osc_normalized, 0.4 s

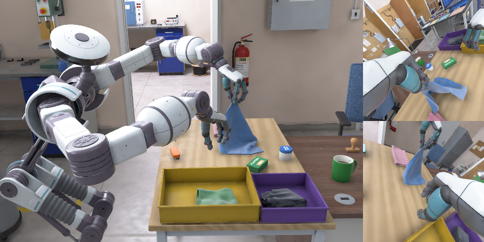R 717 -185 144, 6 6 -100, 71 70 9, 43, tips 21 27 153, 29 90 155, 6 89 155. L 831 94 227, 11 -9 -99, -78 62 -14, 0, tips 22 -44 155, 34 -61 154, 6 -68 155. Base. Camera 621 -1490 757, -3 93 -37, 100 2 -3

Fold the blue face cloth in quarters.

[0.000, 0.000, 0.000, 0.000, 0.000, 0.000, 0.28, 0.000, 0.000, 0.000, 0.000, 0.000, 0.000, 0.000, 0.000, 0.000, 0.184, -0.026, -0.092, 0.001, 0.008, -0.089, 1.00, 0.000, 0.000, 0.000, 0.000, 0.000, 0.000, 0.000, 0.000, 0.000, 0.000, 0.000, 0.000]
